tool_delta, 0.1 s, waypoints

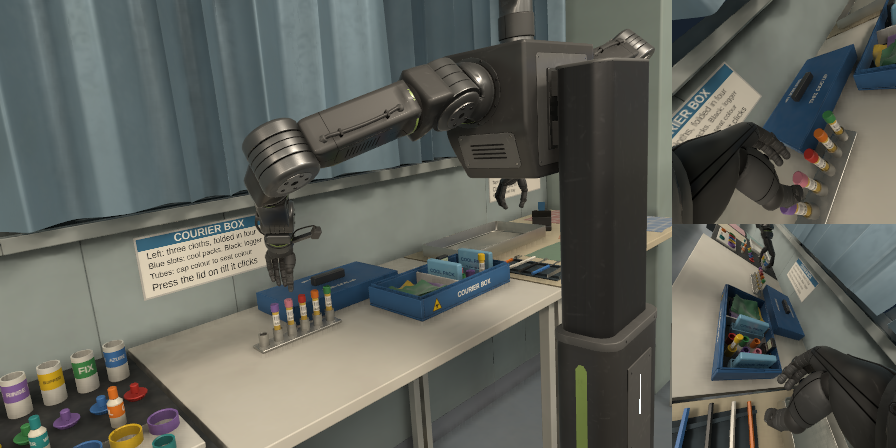R 496 268 1441, 0 100 -1, -100 0 5, 32, tips 13 17 105, 18 62 105, 4 62 105, -11 62 102, -23 63 92. L -142 338 1103, 1 100 0, 19 0 -98, 33, tips 12 -17 104, 18 -63 106, 3 -62 105, -11 -62 102, -23 -64 92. Base. Camera 473, -2 19 98, 99 10 0

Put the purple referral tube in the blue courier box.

R500500500500500499501t500500500i500500500m500500500r500500500l500500500 L459510533500500499499t500499500i500501500m500500500r500500500l500500500 B500499500
